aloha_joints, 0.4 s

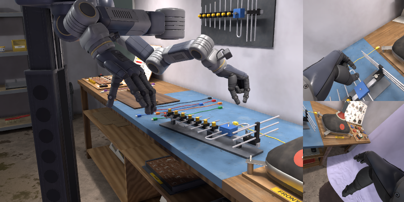R joints 5 89 86 124 -55 -105 -103, 291 -461 263, 0 1 -100, 94 -34 -1, 96, tips 15 -12 123, 21 106 124, 4 106 125, -13 107 122, -28 104 102. L joints -20 60 -44 52 -3 -84 83, 628 -96 180, 17 -13 -98, -88 -46 -9, 5, tips 16 -32 124, 16 -61 126, 7 -44 74, -10 -40 65, -22 -40 59. Torso joints 581. Base. Camera 412 -1166 452, -9 96 -24, 100 9 -4
[-0.351, 1.047, -0.763, 0.913, -0.046, -1.459, 1.451, 0.05, 0.016, -0.032, 0.124, 0.016, -0.061, 0.126, 0.007, -0.044, 0.074, -0.010, -0.040, 0.065, -0.022, -0.040, 0.059, 0.084, 1.545, 1.507, 2.167, -0.960, -1.826, -1.800, 1.00, 0.015, -0.012, 0.123, 0.021, 0.106, 0.124, 0.004, 0.106, 0.125, -0.013, 0.107, 0.122, -0.028, 0.104, 0.102, 0.581, 0.000, 0.000, 0.000]

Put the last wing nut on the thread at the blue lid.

[-0.080, 0.846, -0.779, 1.334, -0.097, -1.605, 1.305, 0.05, 0.016, -0.032, 0.124, 0.015, -0.061, 0.126, 0.006, -0.044, 0.074, -0.010, -0.040, 0.065, -0.021, -0.039, 0.059, 0.086, 1.545, 1.508, 2.165, -0.959, -1.825, -1.800, 1.00, 0.015, -0.012, 0.123, 0.021, 0.106, 0.124, 0.004, 0.106, 0.125, -0.013, 0.107, 0.122, -0.028, 0.104, 0.102, 0.581, 0.000, 0.000, 0.000]
